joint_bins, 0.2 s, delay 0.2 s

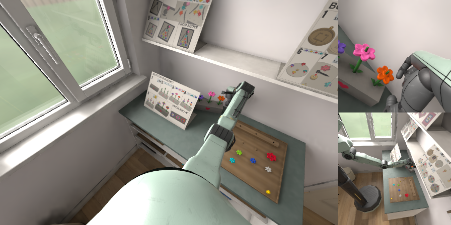R joints 37 54 49 15 -64 -23, 772 -433 963, 7 -2 -100, 96 -27 7, 29, tips 22 23 128, 22 89 131, 8 53 87, -13 49 78. Torso joints 642. Base. Camera 108 0 1618, 64 0 -77, 0 -100 0

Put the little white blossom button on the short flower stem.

141 119 145 134 114 119 65 128 128 128 128 128 128 128 128 129 128 128 128 128 128 128 128
